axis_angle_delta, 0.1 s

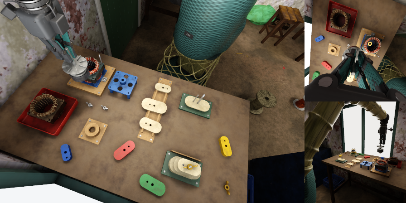R 843 -107 271, 1 0 -100, -91 -40 -1, 9. Camera 938 293 642, -38 -23 -89, -66 75 9

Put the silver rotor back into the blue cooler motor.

position: -3.3 -4.2 0.6; rotation: 0.17 0.98 -0.11 0.3; gripper: 0.0
